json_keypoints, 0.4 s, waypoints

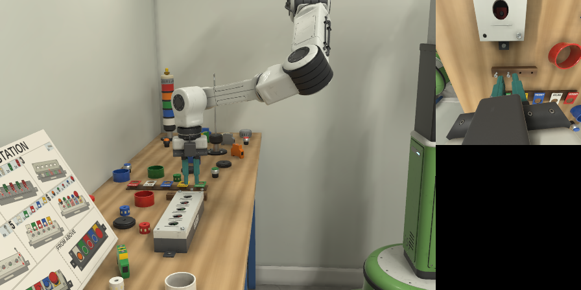R 665 218 61, 0 0 -100, 98 17 0, 19. Base. Camera 435 1451 459, 12 -97 -23, -99 -12 -3
{"arm": {"points": [665.3, 217.4, 181.0, 646.2, 214.4, 61.0, 684.1, 221.1, 61.0]}, "base": [0.0, 0.0, 0.000]}

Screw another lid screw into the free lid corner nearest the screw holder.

{"arm": {"points": [665.1, 217.4, 161.0, 646.1, 214.7, 41.0, 684.2, 220.9, 41.0]}, "base": [0.0, -0.3, 0.000]}
